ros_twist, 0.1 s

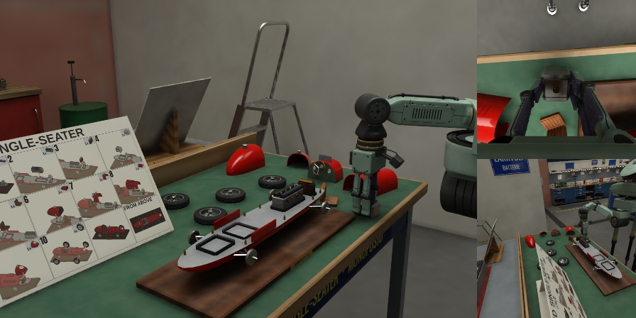R 501 -130 30, 0 0 -100, 7 100 0, 46. Base. Camera 45 1001 508, 58 -76 -29, -80 -60 -1

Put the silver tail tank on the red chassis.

twist: {linear: {x: 0.000, y: 0.000, z: 0.000}, angular: {x: 0.00, y: 0.00, z: 0.00}}
gripper: {position: 0.033}
cmd_vel: {linear: {x: 0.000, y: 0.000}, angular: {z: 0.00}}
